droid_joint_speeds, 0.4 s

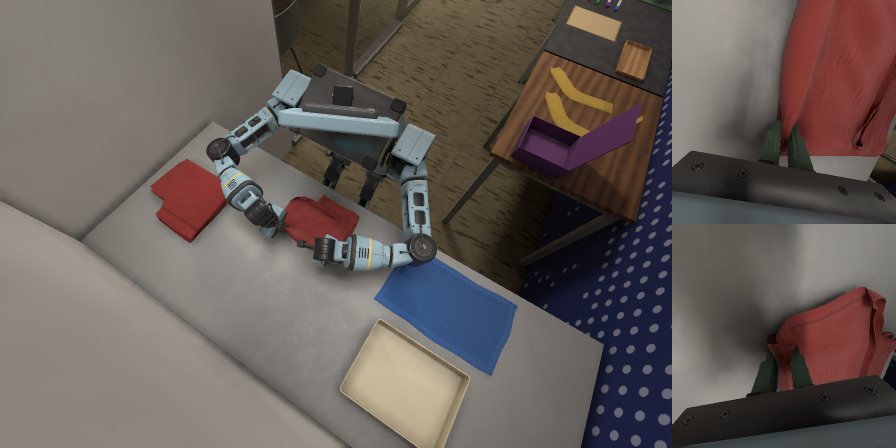R joints 114 24 -79 95 -81 93 -20, 476 -54 801, -28 17 -94, -96 -3 28, 17. L joints 115 37 -80 100 101 -95 -24, 477 140 806, -26 -14 -95, -96 -1 27, 11. Torso joints 282. Base. Camera 819 342 1907, -38 -19 -90, -51 86 4

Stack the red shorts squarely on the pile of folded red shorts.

[0.00, 0.01, 0.00, 0.02, 0.00, -0.01, 0.01, 0.92, 0.00, 0.01, 0.00, 0.02, -0.01, 0.01, 0.01, 0.94, 0.000, 0.000, 0.000, 0.000]
